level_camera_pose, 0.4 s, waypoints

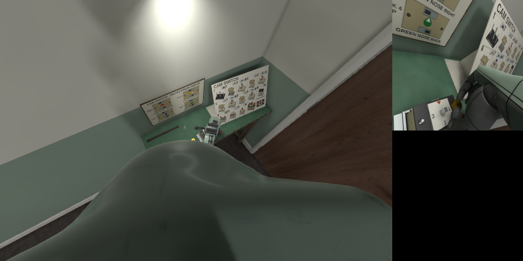R 115 892 468, 1 100 3, 34 -3 94, 9, tips 22 35 129, 24 74 131, 8 53 89, -14 49 80. Camera 965, 0 89 45, 100 0 0
R529723367501600503534497594009t500500500i500500500m500500500r500500500

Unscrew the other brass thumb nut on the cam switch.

R529723367500600503497497600000t500504499i500497498m500500493r500500494
